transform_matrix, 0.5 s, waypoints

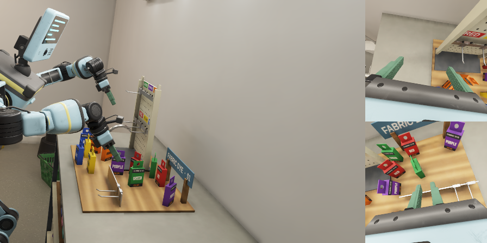R 555 -340 979, 60 10 -80, 13 -99 -3, 22. L 543 264 1093, 56 0 -83, 1 -100 0, 110. Base. Camera 438 -1658 1420, 25 95 -19, 96 -22 17
right matrix: 0.792 0.129 0.596 0.555 0.083 -0.991 0.105 -0.340 0.605 -0.034 -0.796 0.979; gripper: 0.022
left matrix: 0.825 0.005 0.565 0.543 0.005 -1.000 0.002 0.264 0.565 0.002 -0.825 1.093; gripper: 0.110
base: 0.000 0.000 0.000

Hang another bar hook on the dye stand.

right matrix: 0.809 0.132 0.573 0.541 0.107 -0.991 0.076 -0.433 0.578 0.000 -0.816 0.917
left matrix: 0.825 0.006 0.564 0.543 0.005 -1.000 0.002 0.264 0.564 0.001 -0.826 1.092
